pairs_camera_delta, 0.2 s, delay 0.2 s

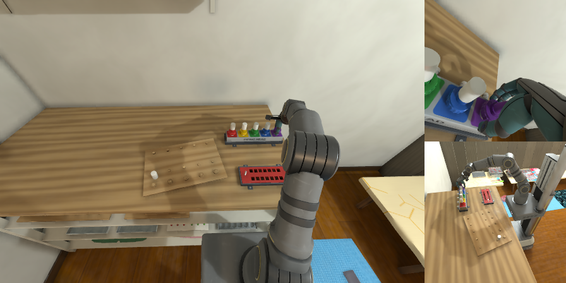R 321 -56 776, 0 72 70, 36 -65 67, 38, tips 13 14 105, 20 64 105, 5 64 106. Base. Camera 583, 0 -70 -72

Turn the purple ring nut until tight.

position x=+2 y=-4 z=-2 rotation rx=+1.3 ry=-38.5 rz=-38.8 grip=-8 thumb thumb_x=+0 thumb_y=+6 thumb_z=+0 index index_x=+0 index_y=-4 index_z=+0 middle middle_x=+0 middle_y=-5 middle_z=+0 | base forward=+0 left=+0 turn_left=+0.0
